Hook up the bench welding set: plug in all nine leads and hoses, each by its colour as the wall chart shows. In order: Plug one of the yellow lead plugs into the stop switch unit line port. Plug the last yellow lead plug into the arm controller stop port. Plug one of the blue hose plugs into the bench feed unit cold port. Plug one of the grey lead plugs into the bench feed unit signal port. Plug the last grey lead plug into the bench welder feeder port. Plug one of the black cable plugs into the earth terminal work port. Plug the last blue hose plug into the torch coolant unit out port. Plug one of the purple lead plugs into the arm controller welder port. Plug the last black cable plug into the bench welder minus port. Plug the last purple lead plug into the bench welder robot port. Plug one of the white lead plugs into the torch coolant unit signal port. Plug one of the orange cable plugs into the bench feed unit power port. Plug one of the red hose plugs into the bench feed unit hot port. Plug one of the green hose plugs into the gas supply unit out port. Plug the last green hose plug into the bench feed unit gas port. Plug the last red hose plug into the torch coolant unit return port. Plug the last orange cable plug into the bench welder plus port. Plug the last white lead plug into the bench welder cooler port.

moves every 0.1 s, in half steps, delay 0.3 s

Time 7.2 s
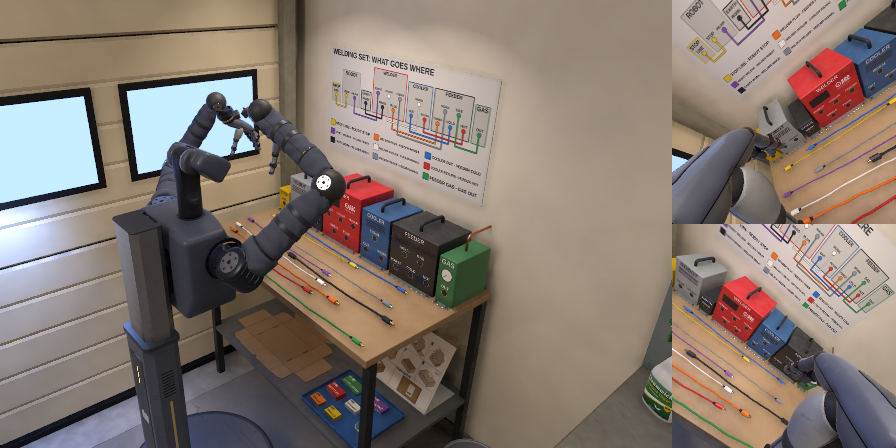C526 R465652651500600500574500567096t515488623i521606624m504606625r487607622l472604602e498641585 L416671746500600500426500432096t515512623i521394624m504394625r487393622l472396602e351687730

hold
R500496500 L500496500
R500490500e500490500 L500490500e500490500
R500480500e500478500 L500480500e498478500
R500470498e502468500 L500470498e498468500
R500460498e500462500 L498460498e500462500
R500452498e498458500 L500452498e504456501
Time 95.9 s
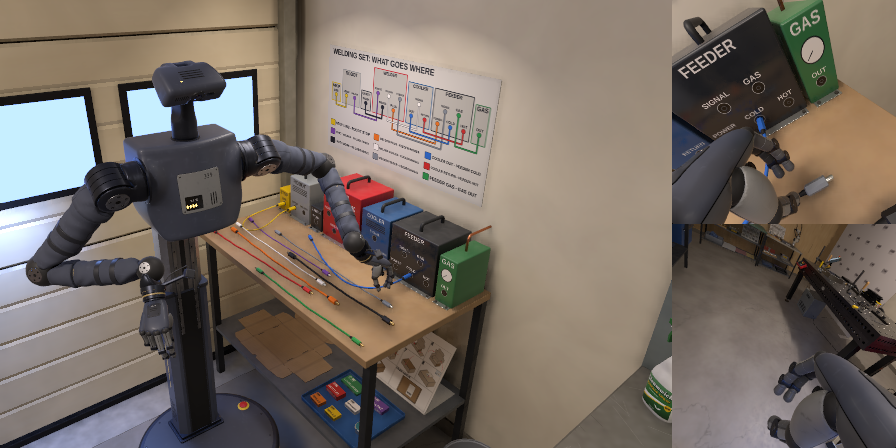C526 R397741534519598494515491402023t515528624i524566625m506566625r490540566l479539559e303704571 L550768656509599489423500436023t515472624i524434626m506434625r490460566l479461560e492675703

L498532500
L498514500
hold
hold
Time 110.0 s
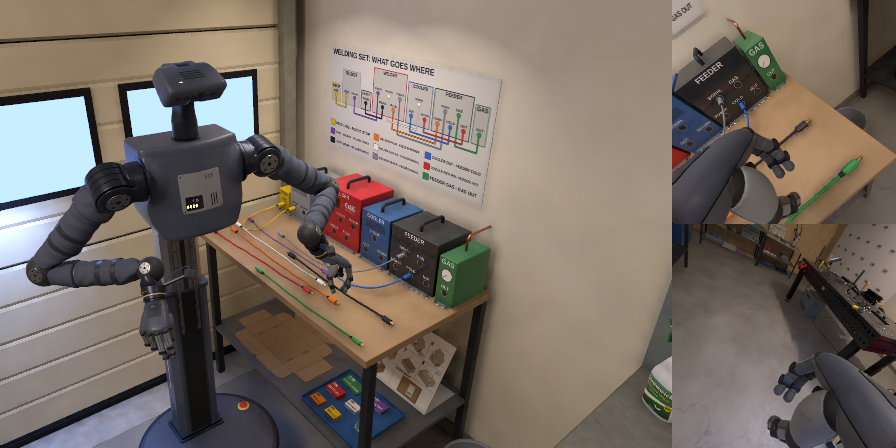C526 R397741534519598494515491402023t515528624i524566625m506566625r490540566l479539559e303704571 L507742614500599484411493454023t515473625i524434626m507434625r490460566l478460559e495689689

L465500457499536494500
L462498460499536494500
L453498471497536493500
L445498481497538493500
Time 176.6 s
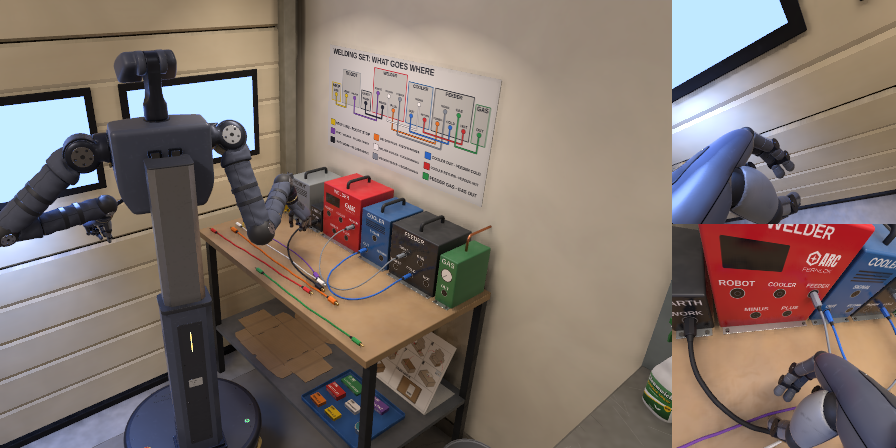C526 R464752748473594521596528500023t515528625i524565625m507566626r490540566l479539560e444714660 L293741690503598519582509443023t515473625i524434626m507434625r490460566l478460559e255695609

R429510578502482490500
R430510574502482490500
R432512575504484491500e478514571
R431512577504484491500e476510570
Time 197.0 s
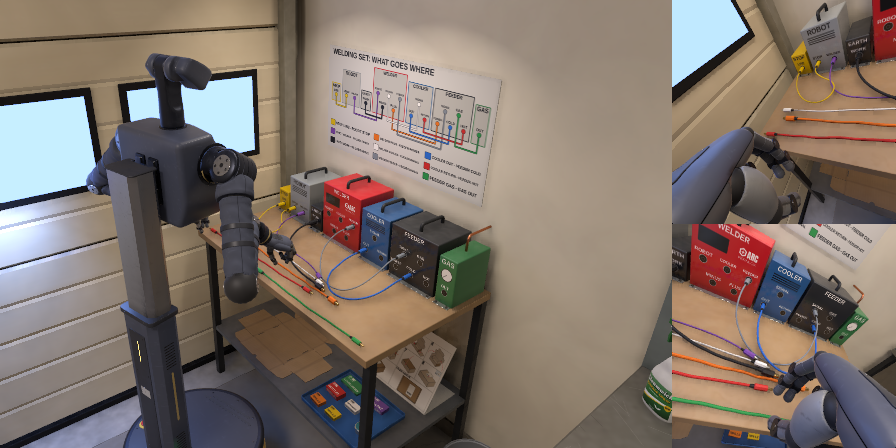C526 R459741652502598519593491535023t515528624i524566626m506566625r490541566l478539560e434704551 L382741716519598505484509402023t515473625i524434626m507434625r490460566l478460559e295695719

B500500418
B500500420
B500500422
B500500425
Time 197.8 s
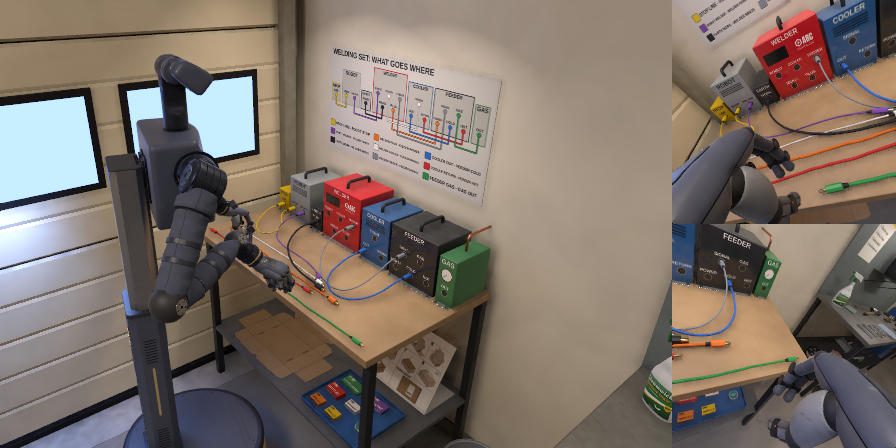C526 R460741609511598516599491486023t515528624i524566626m506566625r490541566l478539560e391704532 L423741702519598496439509421023t515473625i524434626m507434625r490460566l478460559e347695746

R500500502 B500500445
B500500450
B500500456
B500500462
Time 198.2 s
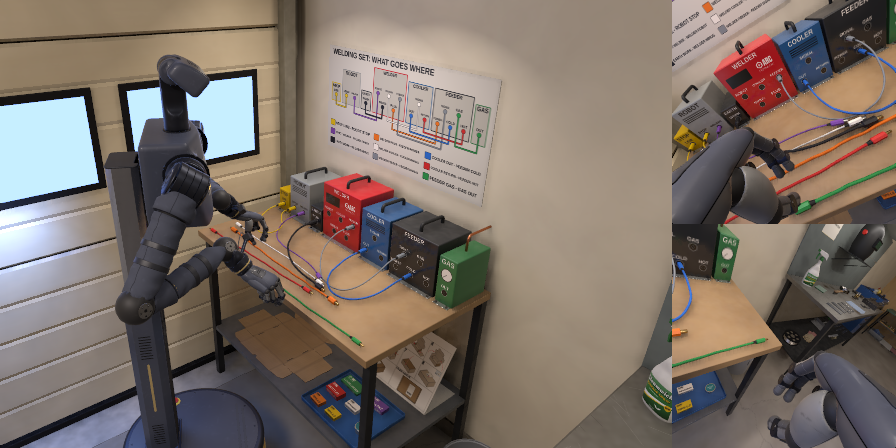C526 R455741593514598513594491468023t515528624i524566626m506566625r490541566l478539560e373704531 L436741692518598492425509435023t515473625i524434626m507434625r490460566l478460559e369695749

B500500467
L500500502 B500500473
B500500480
B500500486
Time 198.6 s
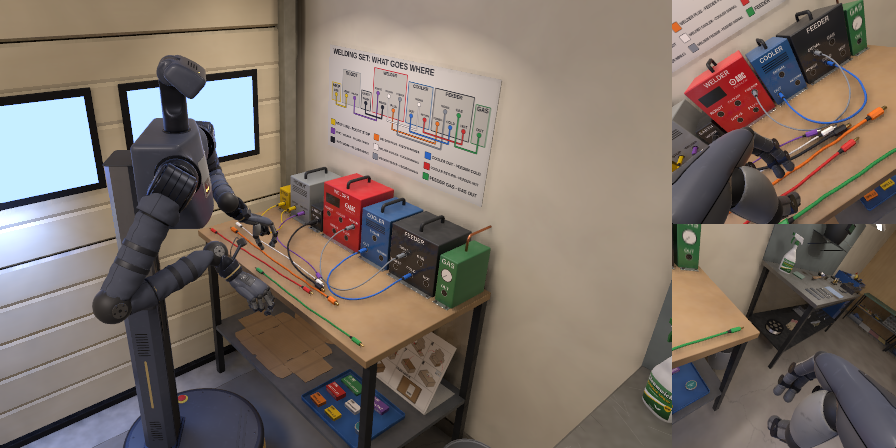C526 R450741583515598512589491456023t515528624i524566626m506566625r490541566l478539560e361704532 L444741683517598490417509445023t515473625i524434626m507434625r490460566l478460559e384695748

R502500502 B500500492
hold
R500500500
hold
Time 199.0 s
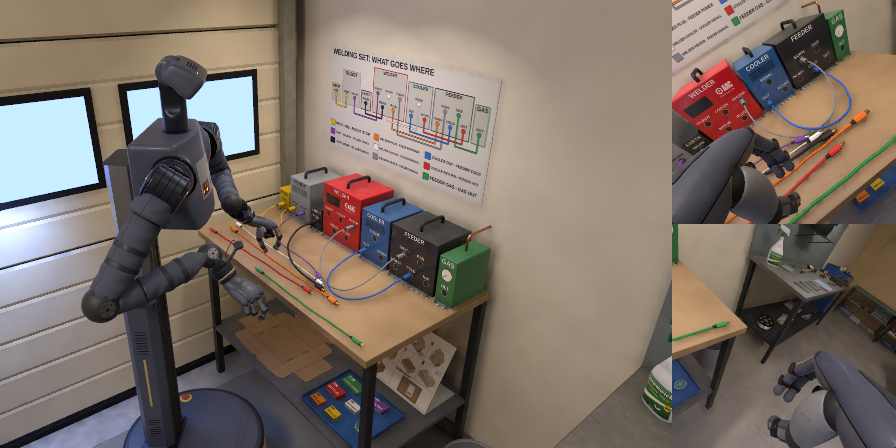C526 R447741579516598511586491450023t515528624i524566626m506566625r490541566l478539560e356704533 L447741679516598489414509450023t515473625i524434626m507434625r490460566l478460559e390695748

hold
L537520509498498502500t500501500i500499500m500498500
L574540517493498503500
L589546523493498503500
L587544522493498503500t500501500
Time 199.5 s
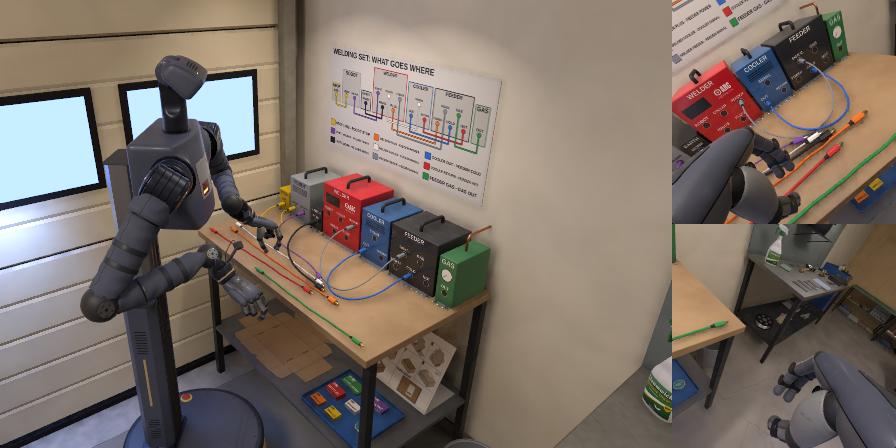C526 R447741579516598511586491450023t515528624i524566626m506566625r490541566l478539560e356704533 L447741679516598489414509450023t515473625i524434626m507434625r490460566l478460559e390695748

L585544522493498503500e538504494
L585544522493498503500e539506492
L585544522494498501500e536510486
L579542520494496501500e533512483
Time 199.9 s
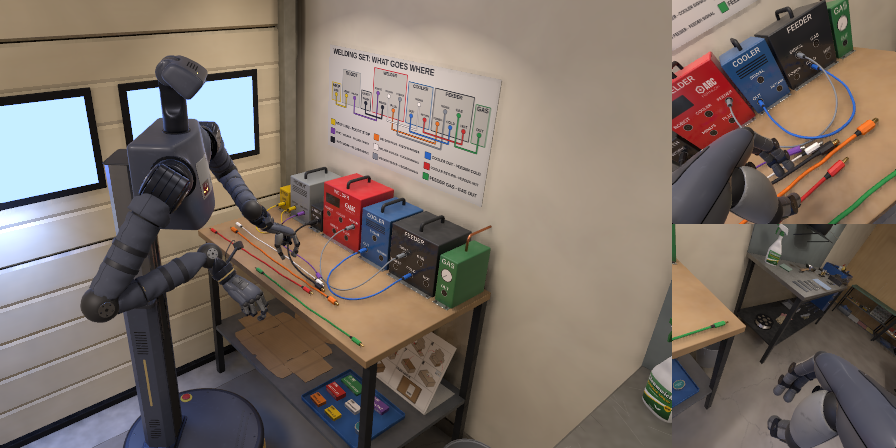C526 R447741579516598511586491450023t515528624i524566626m506566625r490541566l478539560e356704533 L464751683514598485415504448026t515474625i524433626m507432625r490460566l478460559e396695747

L549526511496498501500
L516506502
L500498500
hold
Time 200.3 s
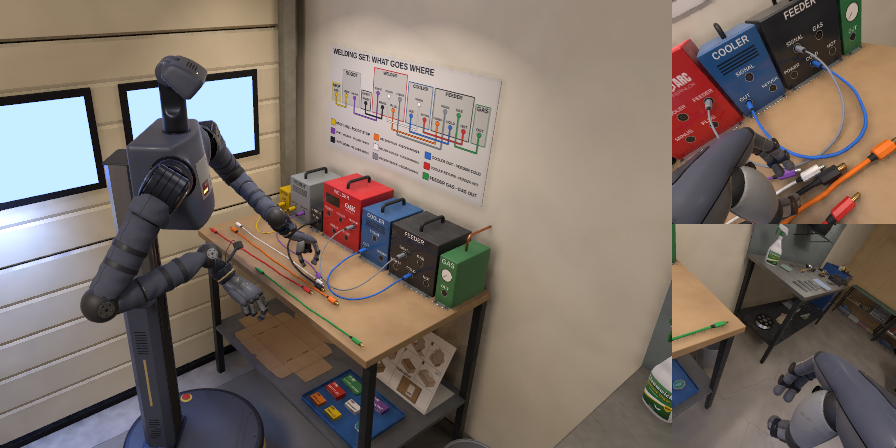C526 R447741579516598511586491450023t515528624i524566626m506566625r490541566l478539560e357705533 L483760687513597480416500446026t515474625i524433626m507432625r490460566l478460559e404697745

hold
hold
L527510463504498501500t500494500i500507500m500505500
L554518426508494500500
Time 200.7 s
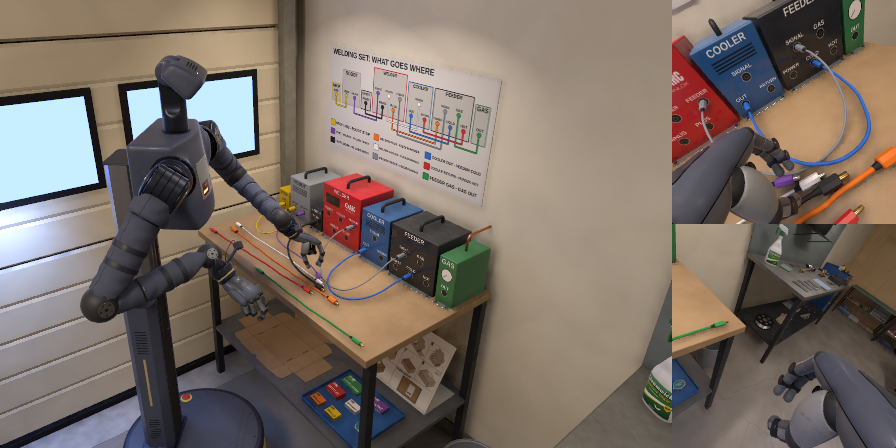C526 R447741579516598511586491450023t515528624i524566626m506566625r490541566l478539560e356705533 L485761688513597480416500446026t515474625i524433626m507432625r490460566l478460559e405697744

L564522410508494500500t500494500i499507500m500505500
L560528415508494502500t500495500i499506500m500505500e563542406
L543544440506496501500t500495500m500505500
L526556467504498499500t500495500i500503499m500505500
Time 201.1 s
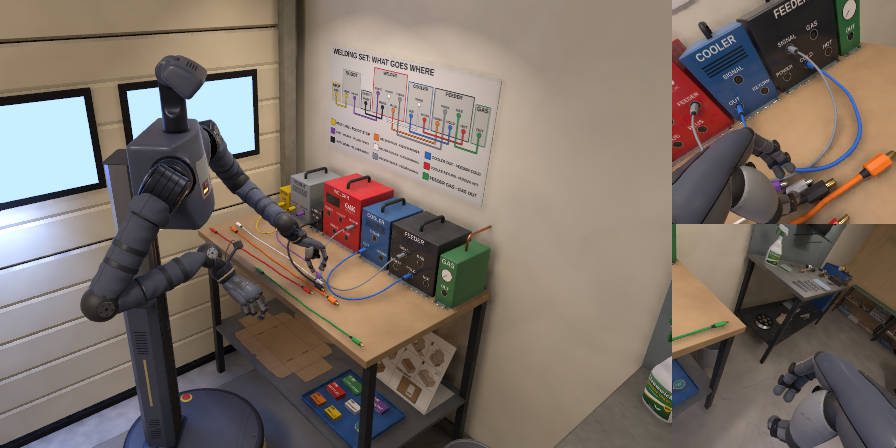C526 R447741579516598510586491450023t515528624i524566626m506566625r490541566l478539560e356705533 L492764678513598483417502444016t515469625i524439626m507437625r490460566l478460559e414707730

L509554488t500495498i500504498m499503499r500500499
L500540498t500499500i501500500m500502500r499500500
L498522500i500499500m500501500r499500500
Lt500501501r500500501
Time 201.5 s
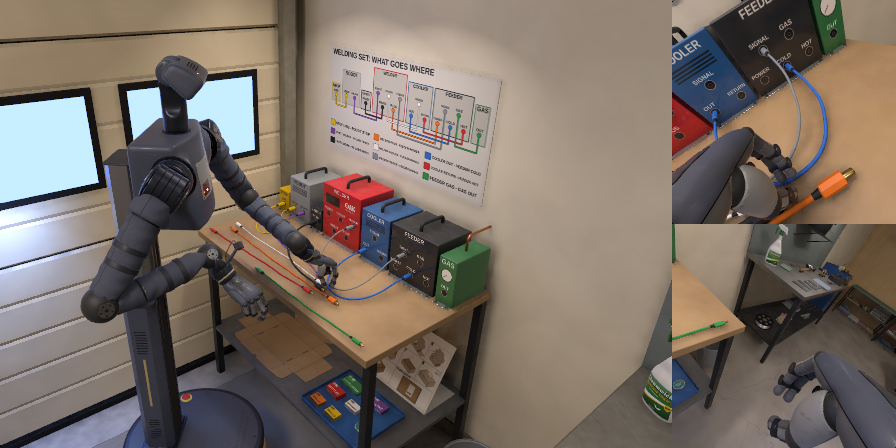C526 R447741579516598511586491450023t515528624i524566626m506566625r490541566l478539560e356704533 L501774666513598488419503442004t515463625i523444625m507443625r490460566l478460559e420712717

Lr501500500
hold
R500500500 L500502500t500506500i500496500m500495500
L498502500t500515500i500488501m500486500
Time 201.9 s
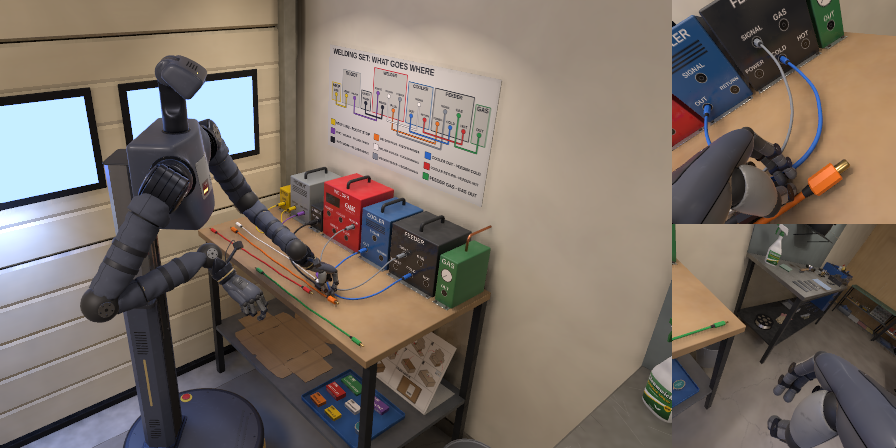C526 R447741579516598511586491450023t515528624i524566626m506566625r490541566l478539560e356704533 L501778666513598488419504442002t515462624i523444625m506444625r490460566l478460559e420713716

L496502499t501517500m500485500
L496502501t501515499i500493500m499488500
L493502503m499493500
L491502504
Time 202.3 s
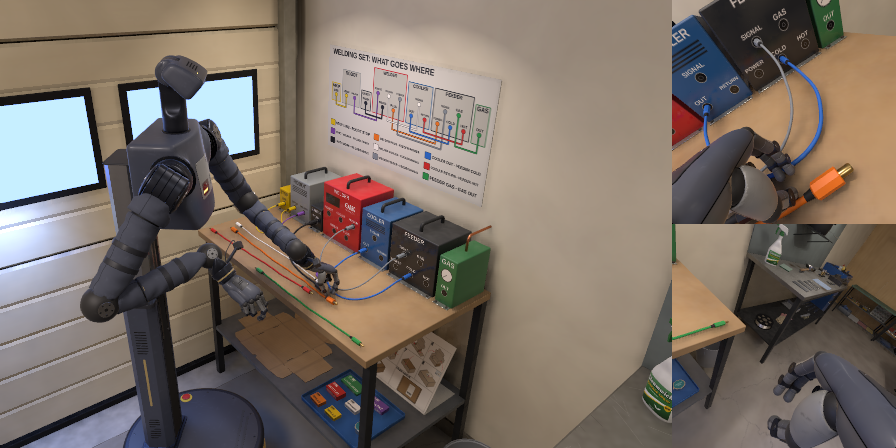C526 R447741579516598511586491450023t515528624i524566626m506566625r490541566l478539560e356704533 L500778666513598487419503442024t515472624i523434626m506433625r490460566l478460559e419713716

L490502508t499502500m500499500
L484500515t498500501m501501501
L479500522t498498501m501502501
L478502526t498497501m500503501e485492527
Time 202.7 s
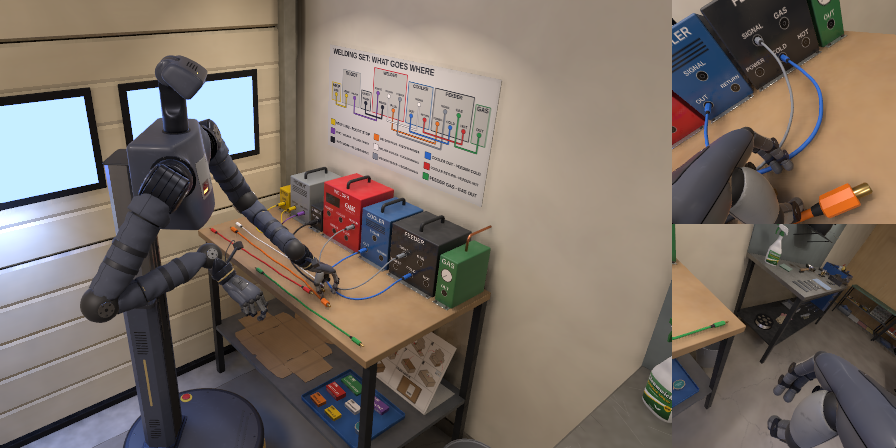C526 R447741579516598511586491450023t515528624i524566626m506566625r490541566l478539560e356704533 L499778667513598487419503442035t517480623i523433625m506427625r490460566l478460559e419713716

L476500523t498497500e486492525
L473500510t498497500m500502500e484496517
L472502498t499497500m500502500
L477502503t500497500
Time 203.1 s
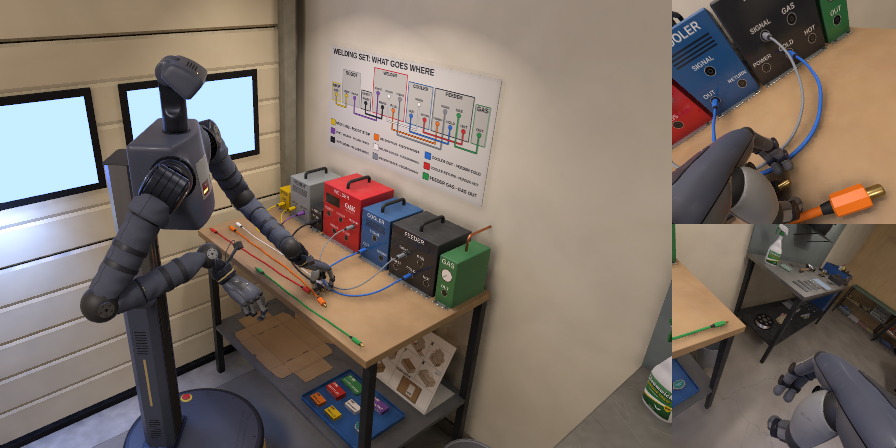C526 R447741579516598511586491450023t515528624i524566626m506566625r490541566l478539560e356704533 L494778672513598488419504442031t515477624i523432625m506430626r490460566l478460559e415711722

L480502516
L484502523m500501500
L489504522t500500501m500501500
hold
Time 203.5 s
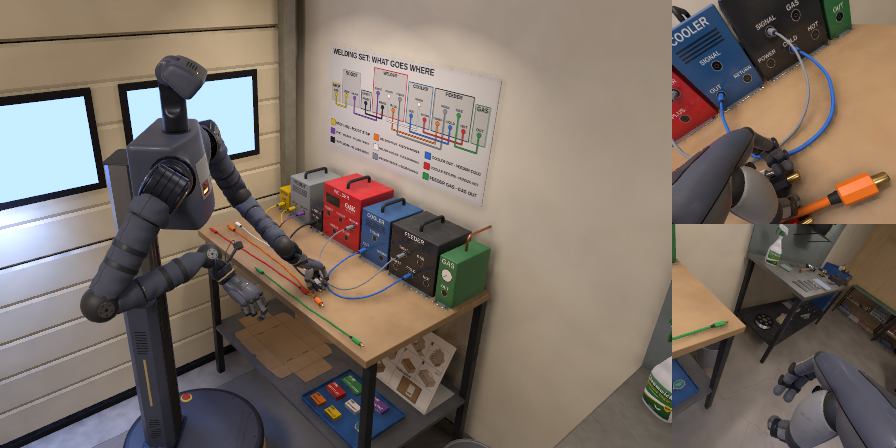C526 R447741579516598511586491450023t515528624i524566626m506566625r490541566l478539560e356704533 L489778673513598488419504442027t515474624i523432625m506432625r490460566l478460559e412711724

L499504504
L500504502t499501500
Lm500499500
L499504504
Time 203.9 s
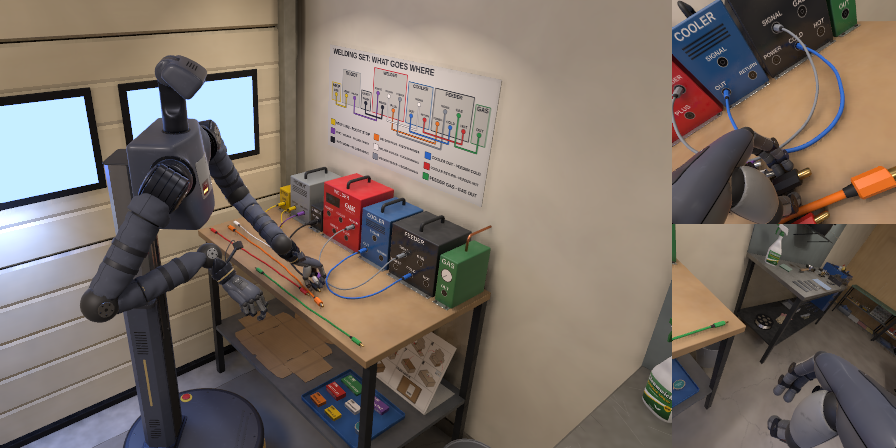C526 R447741579516598511586491450023t515528624i524566626m506566625r490541566l478539560e356704533 L487778676513598487419504442025t516473625i523432625m506433625r490460566l478460559e409710727

L498504508t499502499
L497504512t498502499
L498504510
Lt498501500
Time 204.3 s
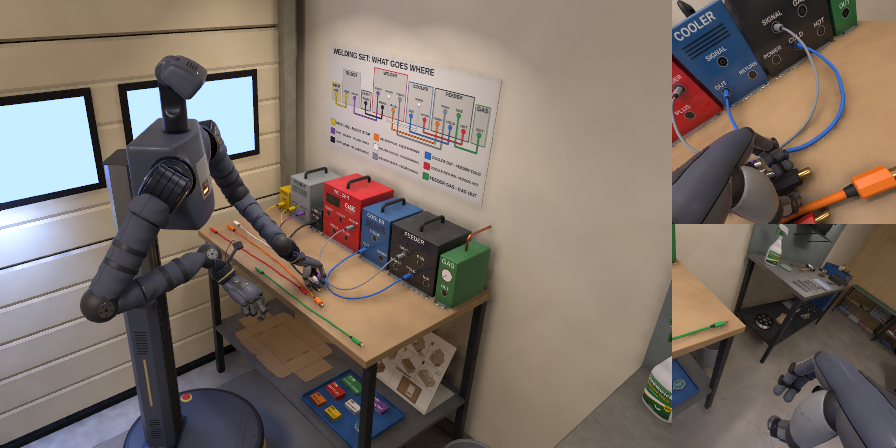C526 R447741579516598511586491450023t515528624i524566626m506566625r490541566l478539560e356704533 L487778677513598487419503442026t516473624i523432625m506433625r490460566l478460559e409710728

Lt500496500i500502500m500501500
Lt501488498i499506499m500505499r500500497l501500498
Lt502481495i499509498m499508497
Lt501483495i499509498m499509498r500500497l501500497
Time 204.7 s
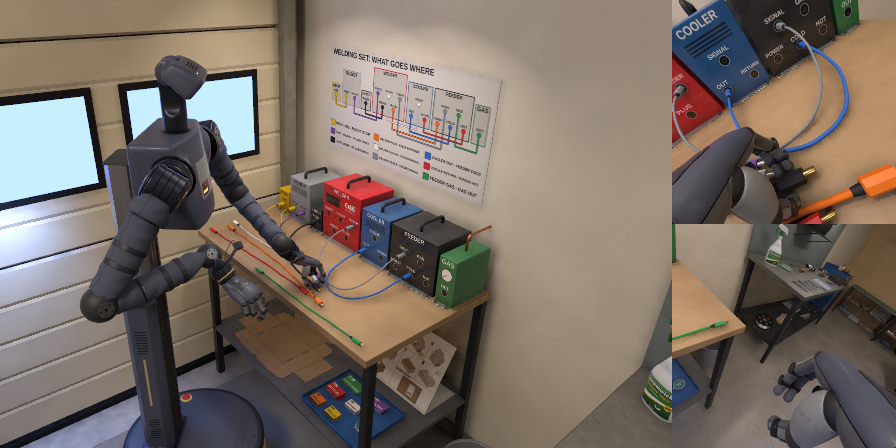C526 R447741579516598511586491450023t515528624i524566626m506566625r490541566l478539560e356704533 L487778678513598487419504442026t515474624i523433625m507433625r490460566l478460559e409709728

L500502498m499508498r500500497
Li499508498l500500498
Lt501485495m500508497r499500497l500500498
Lt501484495i499508498m500508498l500500498
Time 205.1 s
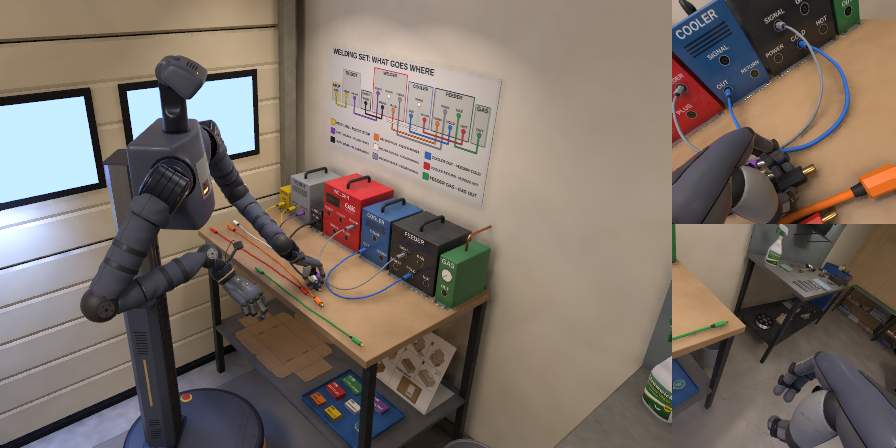C526 R447741579516598511586491450023t515528624i524566626m506566625r490541566l478539560e356704533 L487779678513598488419504442015t515467623i523437625m506437624r491460562l479460556e409709728

Lr500500497l500499498
hold
L500492498r500499498l500499498
L500474498
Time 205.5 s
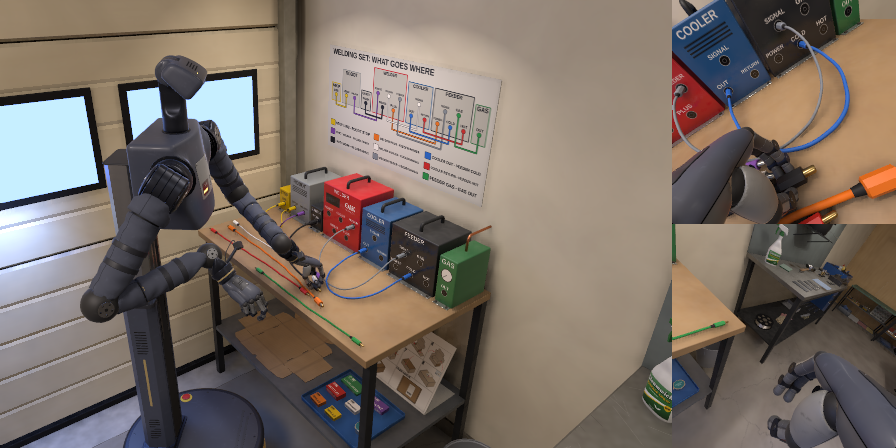C526 R447741579516598511586491450023t515528624i524566626m506566625r490541566l478539560e356704533 L487779678513598488419504442015t515468623i523438625m506438624r490460559l479460554e409709728

L503452505497494503500t501487496i500507498m500507498r500499499l500499498
L505438515494484507500t501490497i500505498m500505498r500499499e512484517
L505442524491476510500t501488496
L506454528489472514500m499506497r499499499
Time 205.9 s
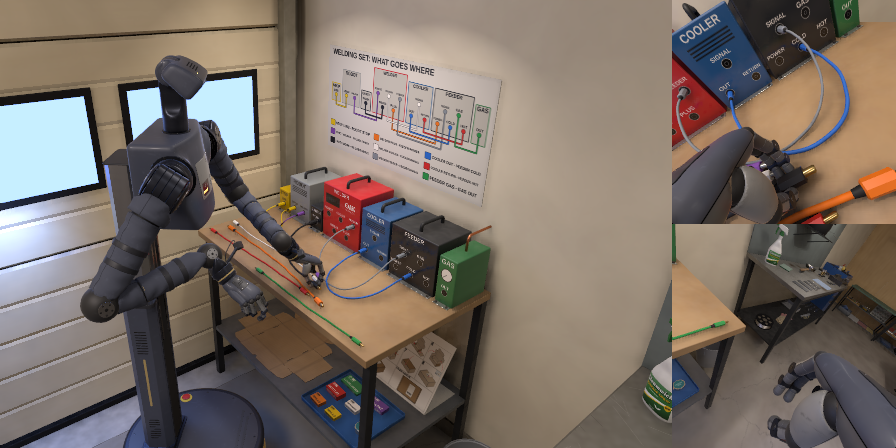C526 R447741579516598511586491450023t515528624i524566626m506566625r490541566l478539560e356704533 L486775678513598487419503442015t515468623i523438625m506438625r490459557l478459552e409709729

L505466532487468513500t501486496i499506498m499507497r499498499
L507470532485468513500t501488497i499505499m500506498
L505472532485470513500t500489497
L505474532485468511500
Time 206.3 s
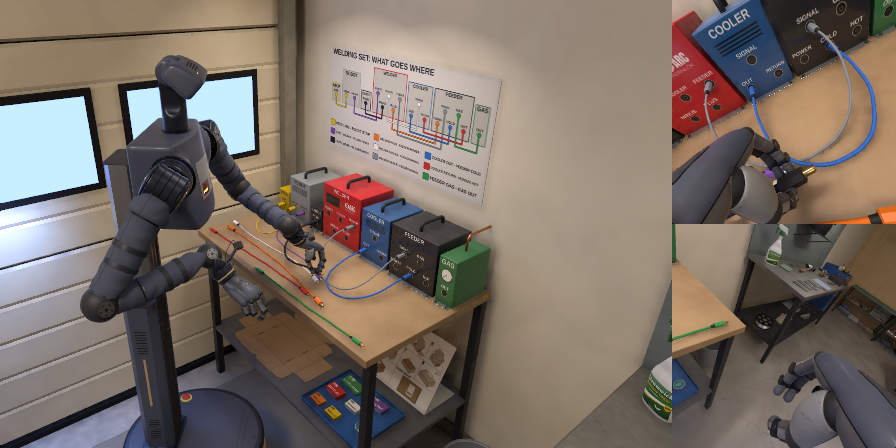C526 R447741579516598511586491450023t515528624i524566626m506566625r490541566l478539560e356704533 L487763684507598481434490425015t515468623i523438625m506438625r490458556l478458551e411706732

L505476532486468509500
L505478532484470509500e502492511
L503478533482470508500
L502478535482468508500
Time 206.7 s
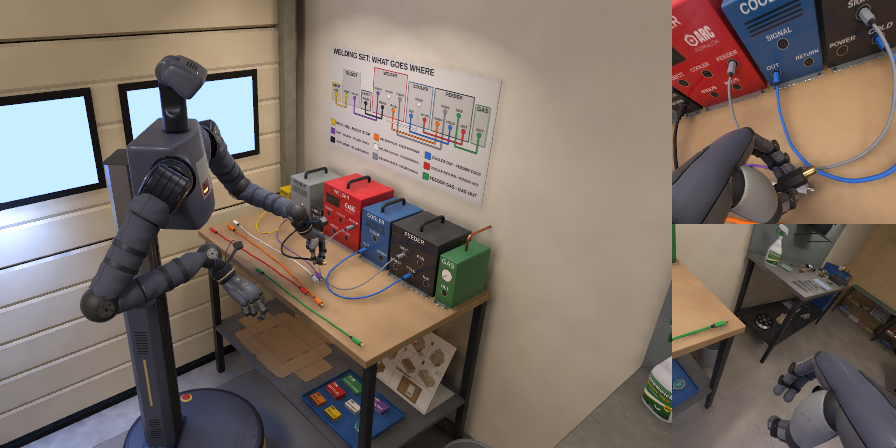C526 R447741579516598511586491450023t515528624i524566626m506566625r490541566l478539560e356704533 L488757690505596472452477415015t515468624i523438625m507437625r490457556l478458551e411705733

L502480537482468506500
L502482537483470504500
L499484539483470504500
L498484545483468502500t502489497
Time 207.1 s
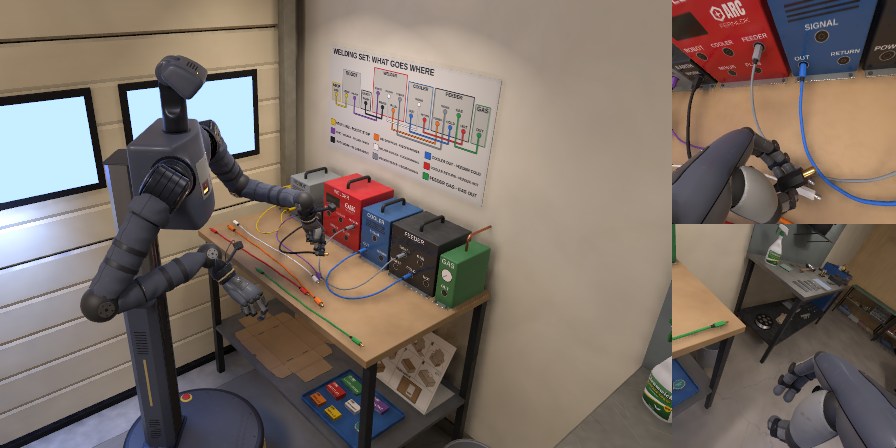C526 R447741579516598511586491450023t515528624i524566626m506566625r490541566l478539560e356704533 L489752698508591459478461410015t514468624i523438625m507437625r490457556l478458551e410704736

L497486551481468502500
L496488552482470500500
L495492556482470498500
L494494562482468498500e469488520
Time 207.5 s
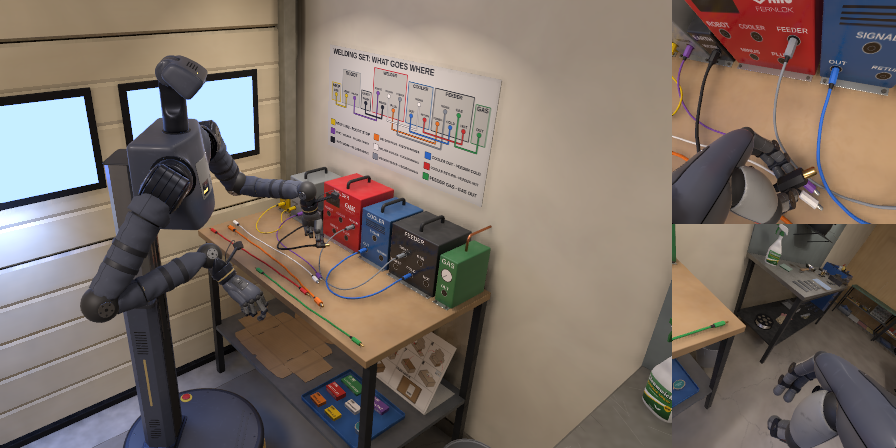C526 R447741579516598511586491450023t515528624i524566626m506566625r490541566l478539560e356704533 L489748707518584449500449414015t515468624i523438625m507437625r490457556l478458551e406703738

L490496570482468498500
L488500577482468496500
L486506589483468494500
L484512597483470492500
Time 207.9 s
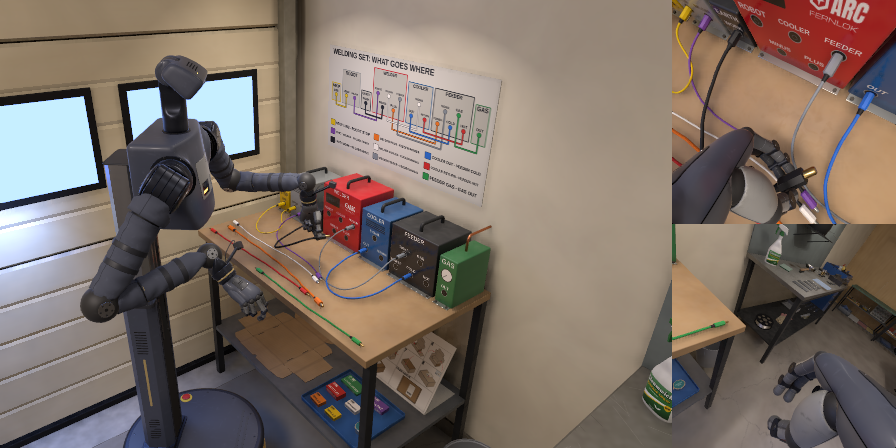C526 R447741579516598511586491450023t515528624i524566626m506566625r490541566l478539560e356704533 L489747721532576444519437425015t515468624i523438625m507437625r490457556l478458551e399700742

L483522601483470492500
L485530599483470492500
L490546590486472491500t503489497i500504499m499507497
L496564579490476491500
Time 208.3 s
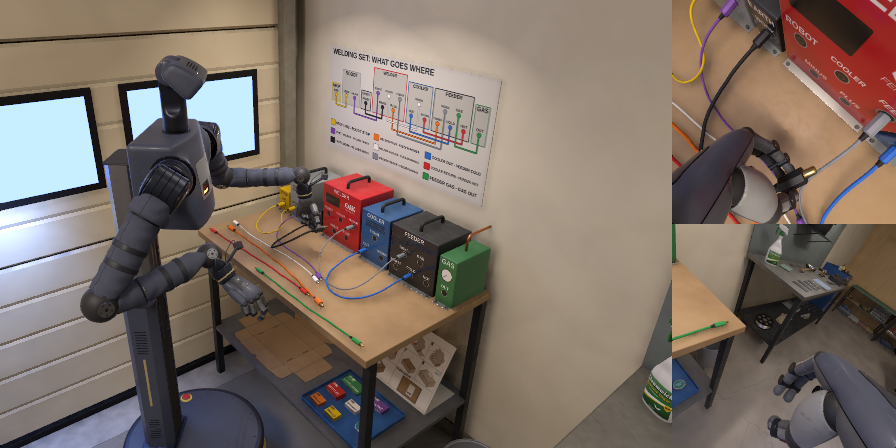C526 R447741579516598511586491450023t515528624i524566626m506566625r490541566l478539560e356704533 L486749742549567444531426440015t515468624i523438625m507437625r490457556l478458551e390699744

L500576564493482494500t502487496i499505499m499507497
L505582548495486497500t501484495i499506498m499508497
L506566528498490498500t501483494i499508497m500508496
L504530509
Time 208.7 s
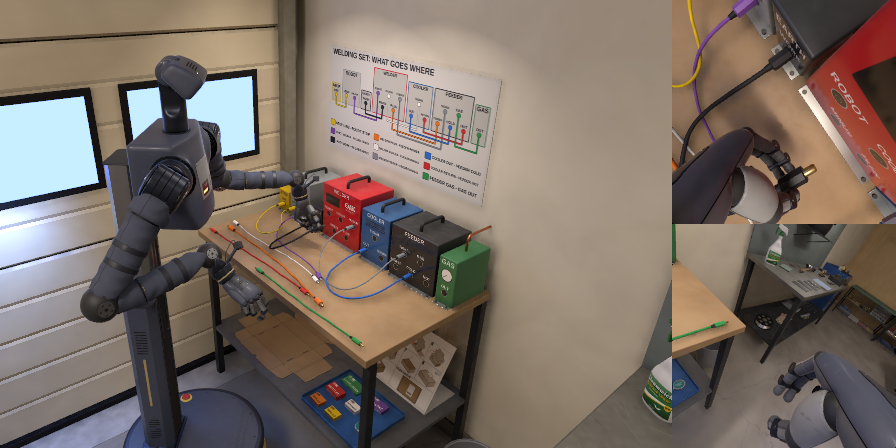C526 R447741579516598511586491450023t515528624i524566626m506566625r490541566l478539560e356704533 L485762760562558447536419454015t517468624i523438625m506438625r490457556l478458551e391702741

L502504500t501482494i499509498m500509497
L500498498t500484495i499507498m499508497
L500500498500500500500t500488496i499506499m499506498
Lt500487496
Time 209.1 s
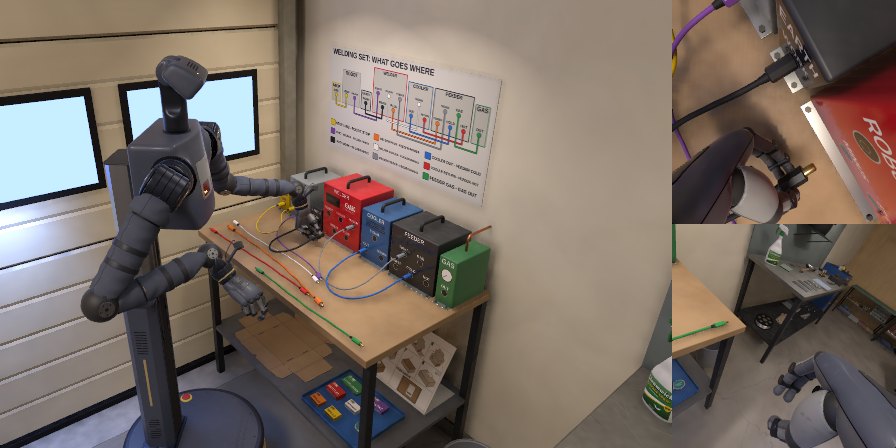C526 R447741579516598511586491450023t515528624i524566626m506566625r490541566l478539560e356704533 L487770764565557450537418456015t517468624i523438625m507438624r490457556l478458551e395704739

hold
L510500509498502498500
L527500525493508494500
L536502531493508494500
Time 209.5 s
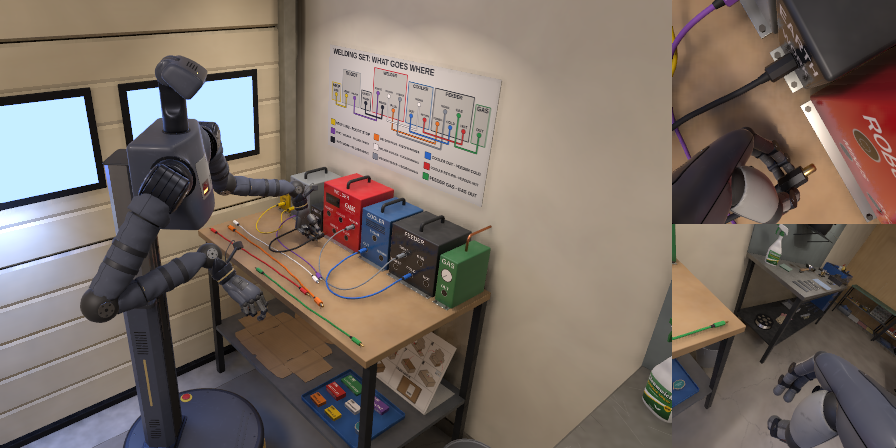C526 R447741579516598511586491450023t515528624i524566626m506566625r490541566l478539560e356704533 L487770764565557450537418456015t516468624i523438625m506438625r490457556l478458551e395704739

L531502526t500486496m500507497
L520500519t500484495i499507498m500508497
L511498513t499486496m500507497
L506498508t499487496i500506498
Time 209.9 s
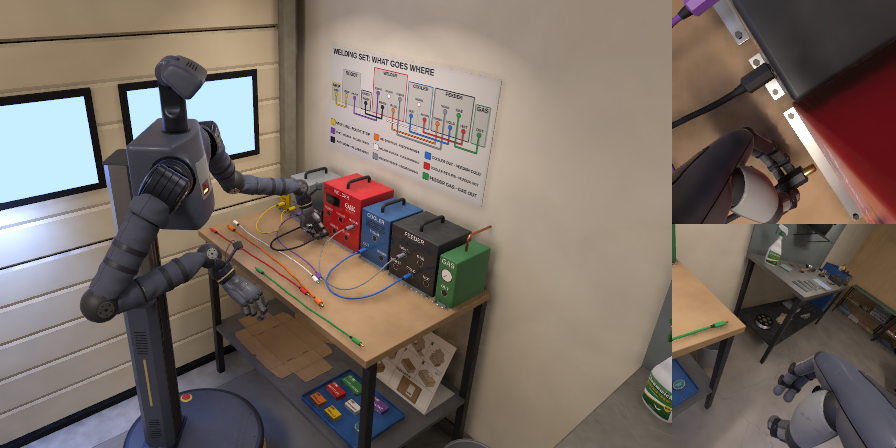C526 R447741579516598511586491450023t515528624i524566626m506566625r490541566l478539560e356704533 L493771769565552445532415458015t516468624i523438626m506438625r490457556l478458551e406702740

L507498506
L509500506
L508500508
L507498506500500498500t500486495i499506498
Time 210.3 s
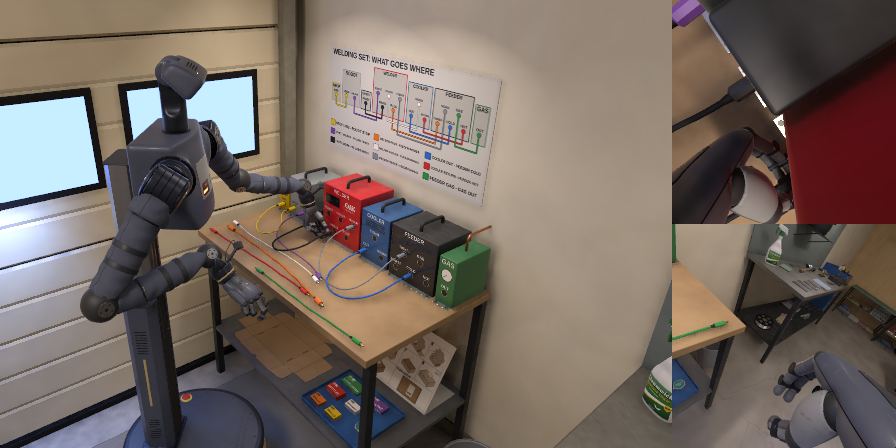C526 R447741579516598511586491450023t515528624i524566626m506566625r490541566l478539560e356704533 L495771771565553445532415458015t516468624i524438625m506438625r490457556l478458551e410700740

Lt502484495i499507498m500508497
Lt503482494
Lt503481493i498508497m499509496
hold
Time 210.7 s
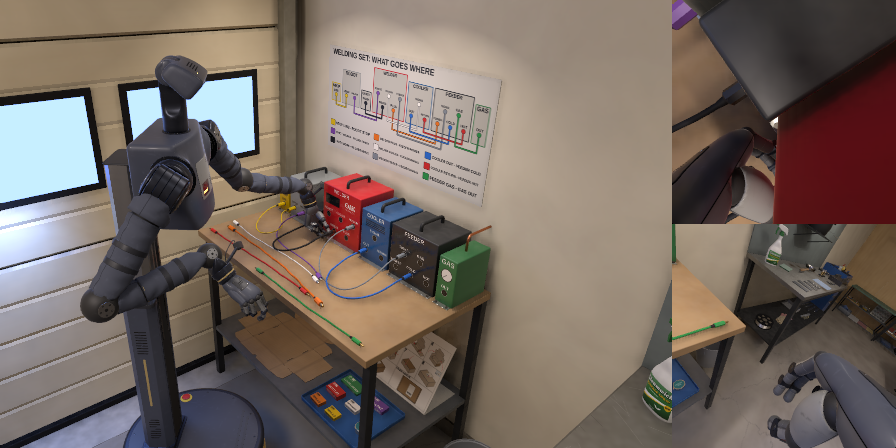C526 R447741579516598511586491450023t515528624i524566626m506566625r490541566l478539560e356704533 L496771772565552445532415458015t514468624i524438625m506438625r490457556l478458551e411700740

L507496506t504472488i498513495m499514493
L512494509t505467485i498516494m499516492
L518494512t505466484m499517492
L518494512i498517494
L520492513t506467484m501517492
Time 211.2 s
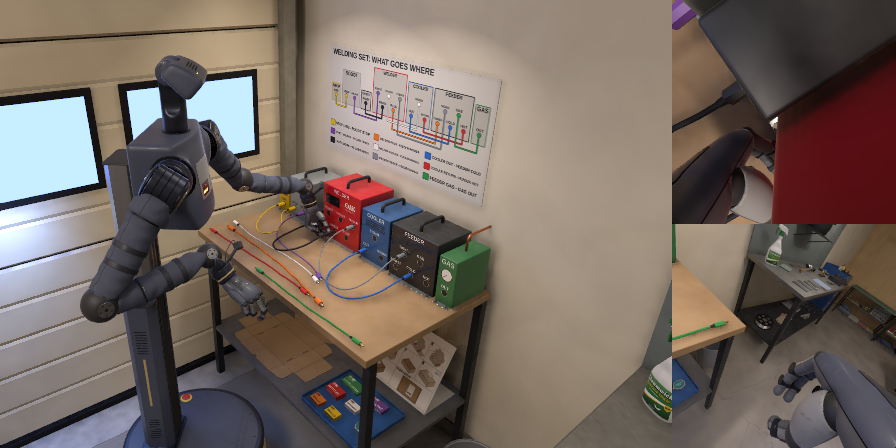C526 R447741579516598511586491450023t515528624i524566626m506566625r490541566l478539560e356704533 L497771772565552445532415458014t514467624i523438625m506439624r490457556l478458551e413699740

L519492515
L519492515
L516494510
hold
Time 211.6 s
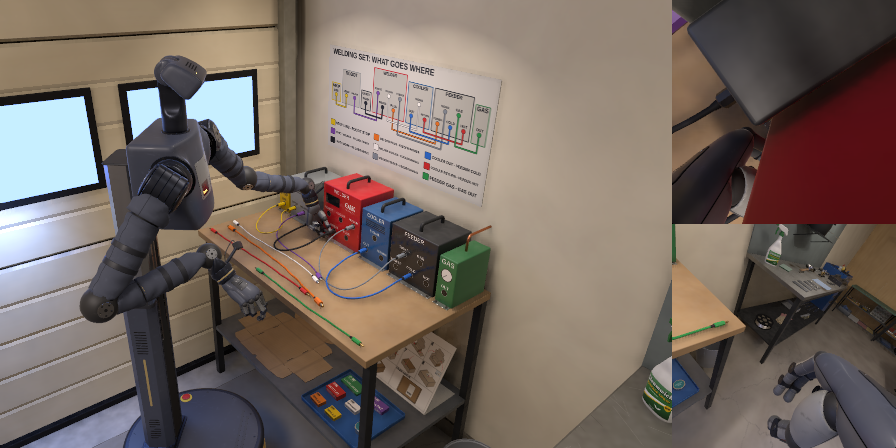C526 R447741578516598511586491450023t515528624i524566626m506566625r490541566l478539560e356704533 L498770773565553445533415458013t512466623i523438625m506438625r490457556l478458551e417697740

Lt510467484
hold
L507496504t509471487i498516494m498516492
L497500497t509474490i498514495m498514494
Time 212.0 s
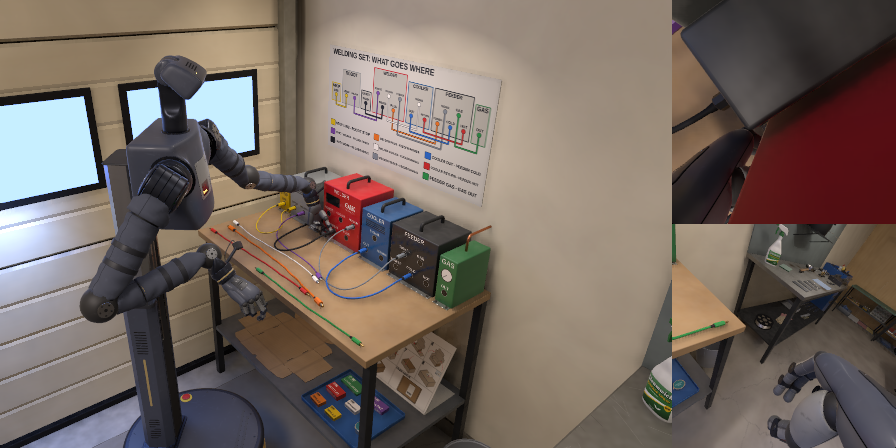C526 R447741579516598511586491450023t515528624i524566626m506566625r490541566l478539560e356704533 L499770774564553445533415458013t512466623i523438625m507438625r490457556l478458551e418697740

L491502496t508476490i498513495m499513494
L493502496t507478492i498512496m500512495
L493502496t506478492i498511496m500511495
Lt506479492m499510495
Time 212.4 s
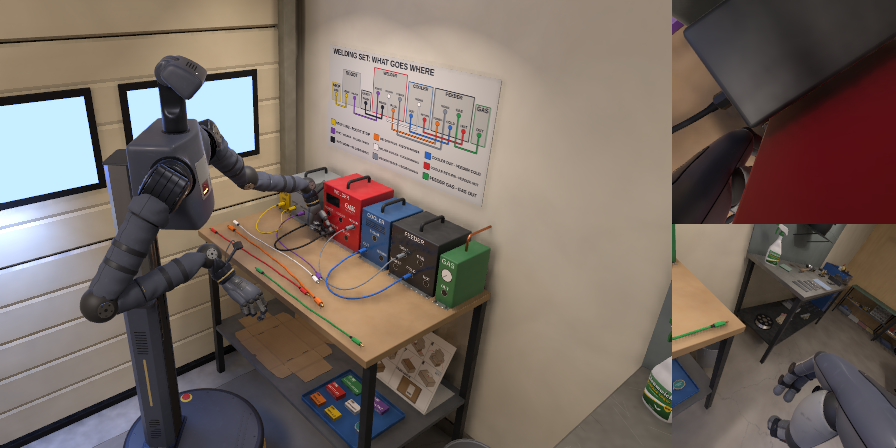C526 R447741579516598511586491450023t515528624i524566626m506566625r490541566l478539560e356704533 L499770773565552445532415458014t514467623i523438625m506439625r490457556l478458551e416698740

Lt505480493i499510497m498510496
Lt502490497i500505498m499505498
Lt499500500i500501500m501500500
Lt499501500i499498500m501498500
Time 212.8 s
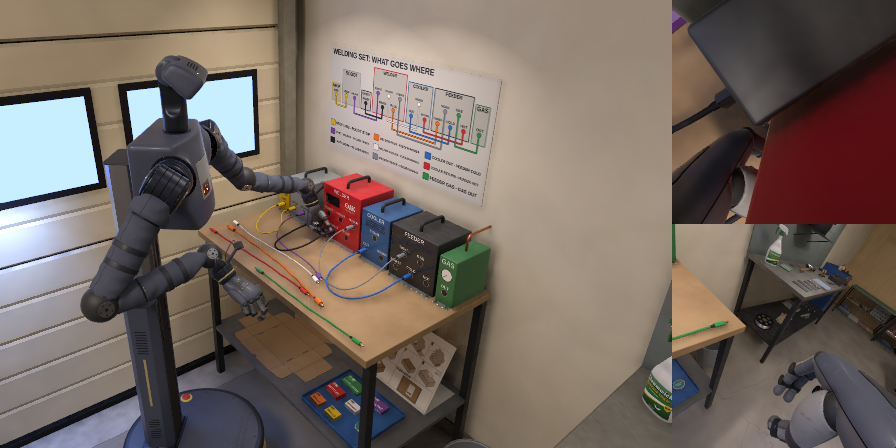C526 R447741579516598511586491450023t515528624i524566626m506566625r490541566l478539560e356704533 L498770773566552445532415457014t516468624i523438625m507439625r490457556l478458551e414699740

Lt499502500i499497500m501497500
Lt500503500i500496500m500496500
L500500502t499504500m500496500r500501502l500501501
L502500500m499497500r501503503l501503503
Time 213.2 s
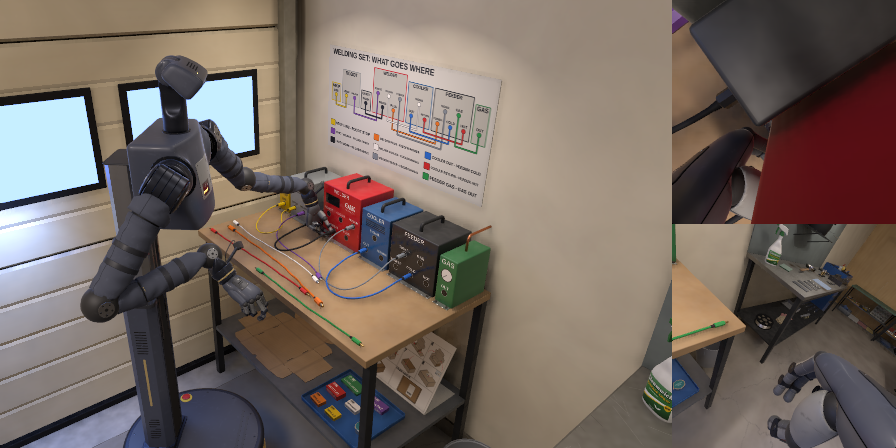C526 R447741579516598511586491450023t515528624i524566626m506566625r490541566l478539560e356704533 L498771773565552445532415458018t516470624i523437625m507437625r490457556l478458551e414699740

Li500499500r500501505l500501504
Lr500501503l500501503
Lr500499504l500499504
L495496503r500500504l501501504
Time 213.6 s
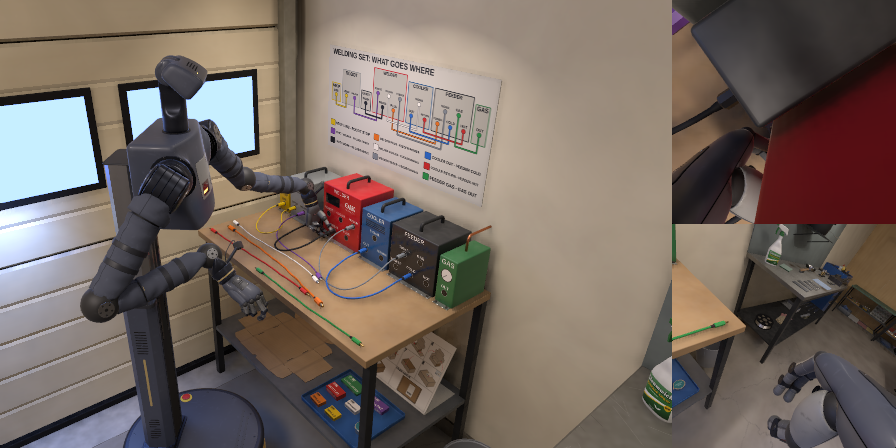C526 R447741579516598511586491450023t515528624i524566626m506566625r490541566l478539560e356704533 L498771773565552445532415458026t515474624i523433625m507433625r490459559l478460554e414699740

L486490507l501501504
L470486505t500499500r500500502
L455482498r500500501
L440482484i501500500r500501501e413506511
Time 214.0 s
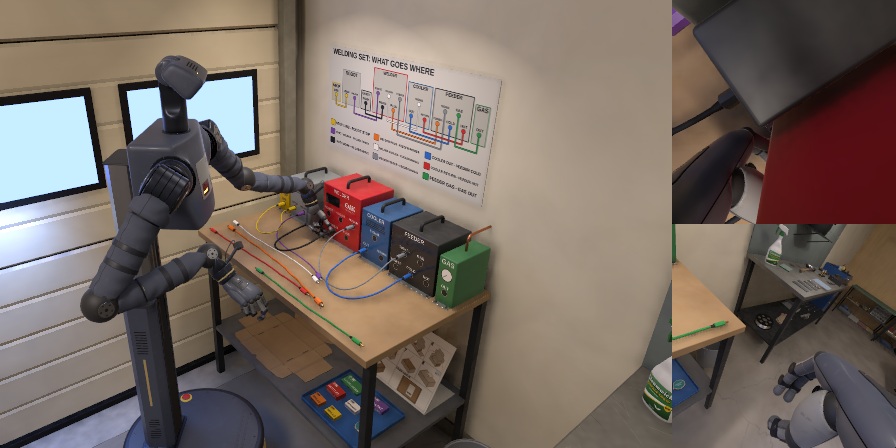C526 R447741579516598511586491450023t515528624i524566626m506566625r490541566l478539560e356704533 L497770773565552445532415458027t515475624i523433625m507433625r490459564l478461558e414699740

L430486467r500501501
L442492466
L471496481
hold
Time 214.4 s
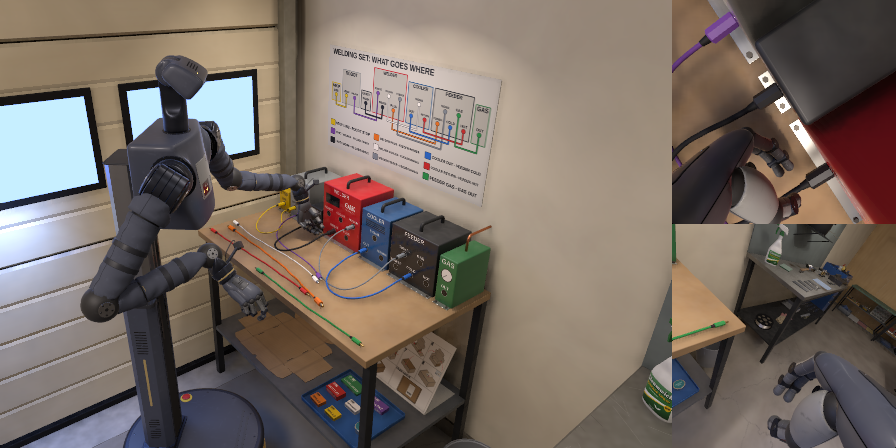C526 R447741579516598511586491450023t515528624i524566626m506566625r490541566l478539560e356704533 L484766770565553446532416457026t515474624i524433625m507433625r490460566l479461560e394700742

hold
hold
hold
L502498484507514504500i500501500m500499500
